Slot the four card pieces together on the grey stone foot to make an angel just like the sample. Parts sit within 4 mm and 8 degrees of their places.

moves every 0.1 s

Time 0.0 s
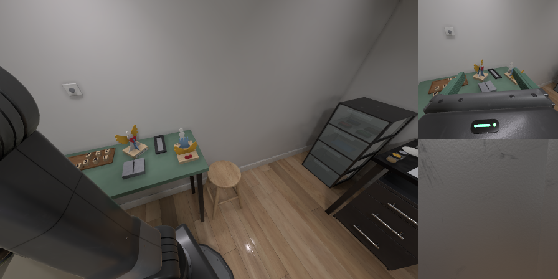C538 R391580311506507600599487495110e450512267

hold
B499503497
B498512487
R500500500 B496524475
B495536463
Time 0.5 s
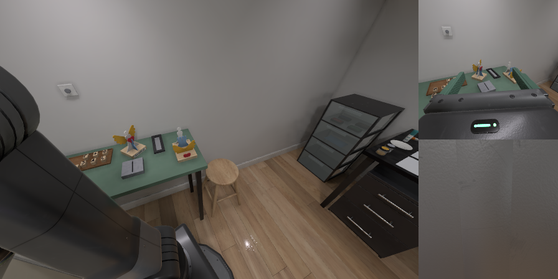C539 R390580310506507600599488495110e449512266

B494545453
B493553444
B492560438
B492564433
B493565432
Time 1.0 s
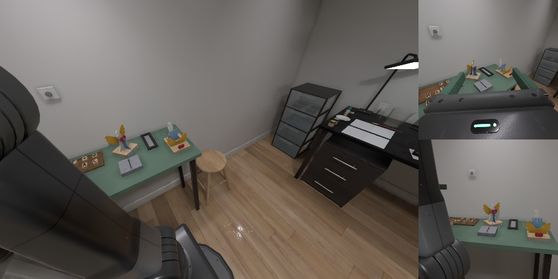C538 R391580311506507600599487495110e452512269

B493563433
B493560437
B493555442
B493547450
B494537460
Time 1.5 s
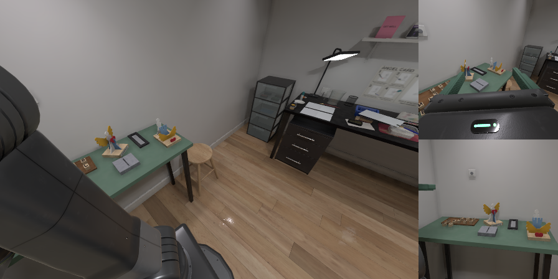C538 R391580311506507600599487495110e450512267

B496527472
B498515484
hold
hold
hold
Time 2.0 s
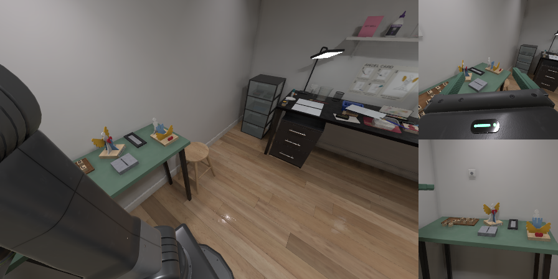C539 R391580311506507600599488495110e450512267

hold
hold
hold
hold
R502503509499501500460
R503506519498503501460
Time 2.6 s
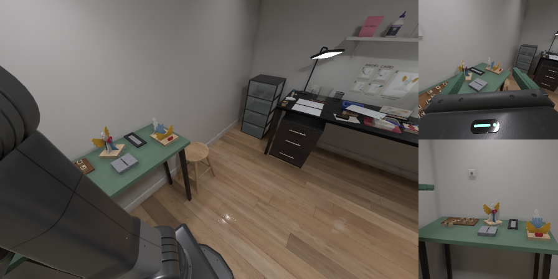C538 R391580311506507600599487495110e450512267

R505509530497504501460
R505512537496505501500
R506515545495506502460
R507517550494507502460
R508517553494507503473
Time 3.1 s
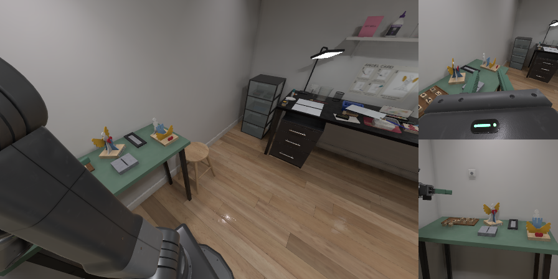C538 R394587333517516597598489485032e446513272

R508517553495507503500
R508518553495507503500
R507518552494507503500
R507517552494507503500
R507517552495507503500
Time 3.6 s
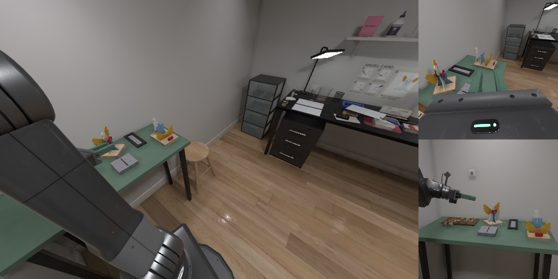C539 R398597361529527592596492472026e437515283

R507518553495507503500
R507517553495507503500
R507517552495507504500
R507517552495506504500
R507517552495506504500
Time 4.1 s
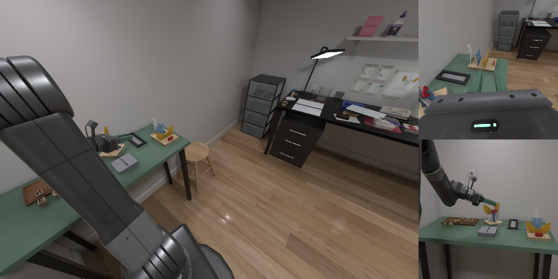C539 R401606387539536585592494461026e428521299

R507517552496507504500
R507517551496507504500
R507517551496507504500
R506516552496507504500
R506517552496506505500
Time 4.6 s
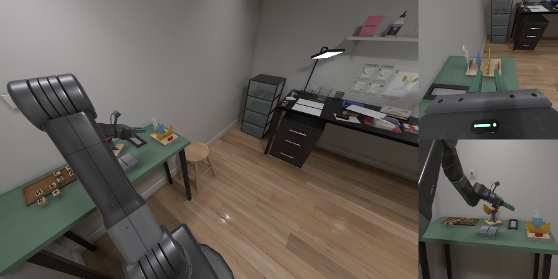C539 R405615415546546575586497449026e422532319

R506517551496506505500
R506516549496506504500
R506516544497506504500
R506515537498505504500
R505512528499503503500
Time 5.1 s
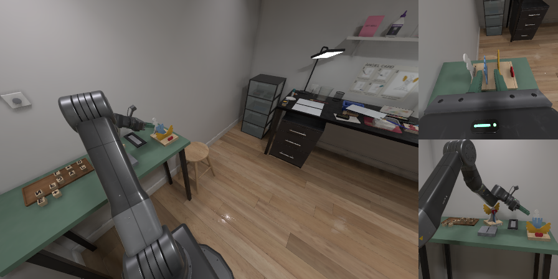C539 R408626443551556565579500439026e418547337

R504509519499502501500
R502506510
R501504504
hold
hold
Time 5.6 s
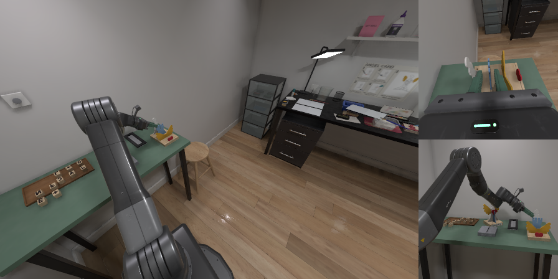C539 R410629449552557564578500437026e418552341

hold
hold
R501499499
hold
R501498499
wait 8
R503504501500500501500
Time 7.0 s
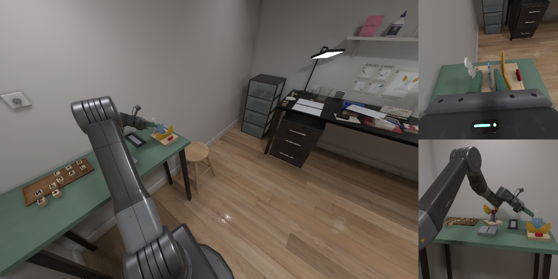C539 R410629449552557564578500437026e418552341

R506510504
R508516508
R509519510
R509518509
R508516508
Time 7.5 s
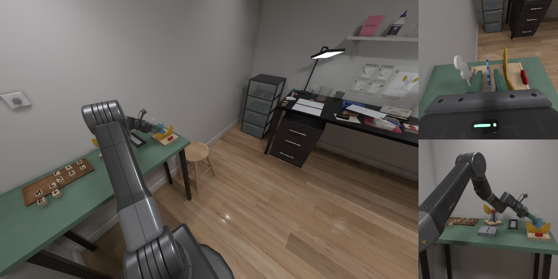C539 R414637453551558564578500437026e419557346

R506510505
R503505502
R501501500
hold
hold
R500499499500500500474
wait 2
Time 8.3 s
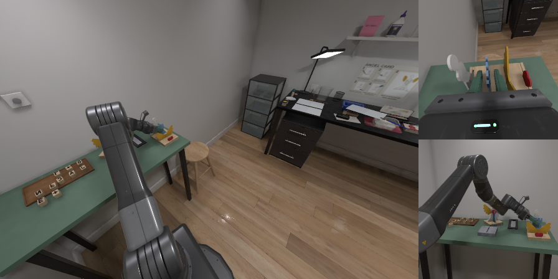C539 R415641455551558564578500437026e419559348

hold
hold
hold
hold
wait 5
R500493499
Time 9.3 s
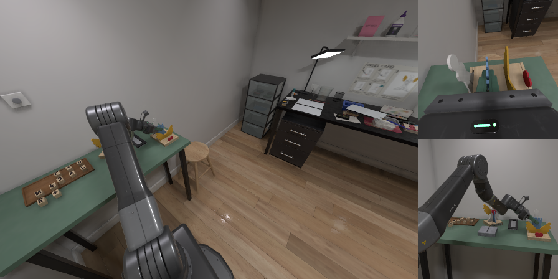C539 R415641455551558564578500437004e419559348

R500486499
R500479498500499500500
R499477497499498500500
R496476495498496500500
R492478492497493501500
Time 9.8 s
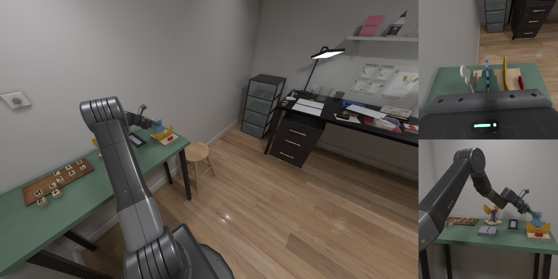C539 R414630453548559565581499441004e421553344

R489483488495490501500
R486489484494487501500
R483494482493484502500
R481496480493482502500
R481496479494482502500
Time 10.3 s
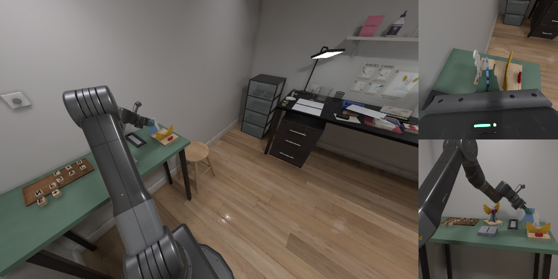C539 R405625445528568568594496466004e424542335

R480496478495482503500
R481496477496481503500
R482498476496481503500
R484500475497481502500
R485501473498481502500
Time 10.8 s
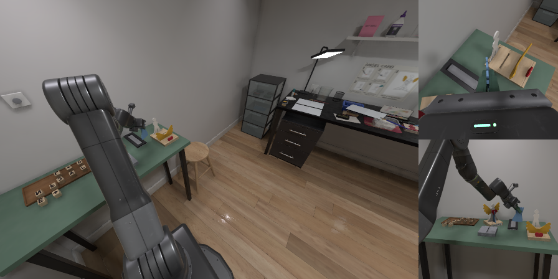C539 R396625434503573568600498497004e428533325

R486502471498481502500
R487502469498481503500
R487503469499480503500
R487504468501481503500
R487504467502481503500
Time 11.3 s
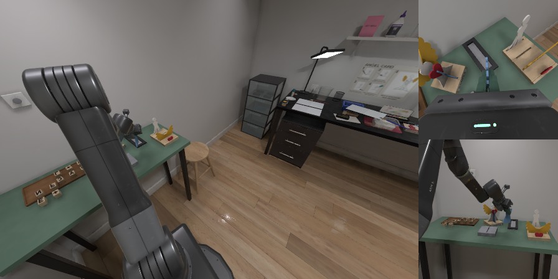C539 R388627416473573563593503536004e433526316

R487503466503481503500
R487504465504481503500
R486505464504482504500
R486505463505482504500
R487504464507483504500
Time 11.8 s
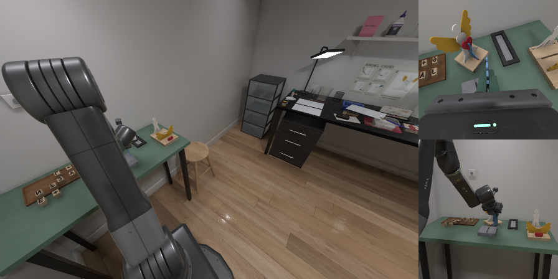C539 R380629398448565555575504566004e436523310

R489505468507485504500
R490507474506488503500
R493508480504491502500
R495507486503494502500
R498505493502497501500
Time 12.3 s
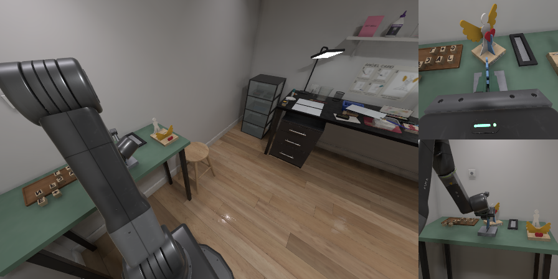C539 R376632387436558551563501578004e434523309

R500504497
hold
hold
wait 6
R501501499
R501502499
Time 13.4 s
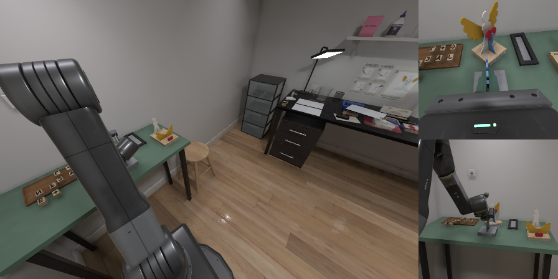C539 R376633386436558551562500578004e433523310

R500503500
R500504500
R501505500
R501505499
R501505499
